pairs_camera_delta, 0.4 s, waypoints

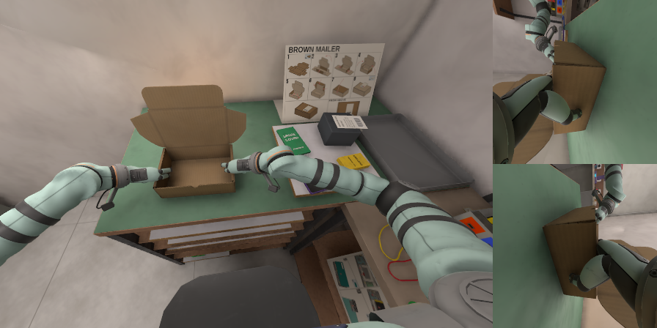R -47 12 583, -25 1 97, -97 2 -25, 5, tips 6 32 100, 17 48 103, 3 52 103. L -277 33 561, 7 -3 100, -99 15 7, 4, tips 7 -33 102, 17 -49 104, 3 -51 104. Base. Head -8 44. Camera 504, 2 -60 -80

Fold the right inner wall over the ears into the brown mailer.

R: position x=-3 y=+7 z=+15 rotation rx=+0.3 ry=+0.3 rz=-0.6 grip=-5 thumb thumb_x=+8 thumb_y=+8 thumb_z=-1 index index_x=+0 index_y=-2 index_z=-1 middle middle_x=+0 middle_y=+0 middle_z=+0 | L: position x=+0 y=+4 z=+6 rotation rx=-0.2 ry=+0.1 rz=+0.3 grip=-4 thumb thumb_x=+7 thumb_y=-12 thumb_z=-4 index index_x=+0 index_y=+8 index_z=-3 middle middle_x=+0 middle_y=+3 middle_z=-1 | base forward=+0 left=+0 turn_left=+0.0 | head pan=+0.1 tilt=+0.0
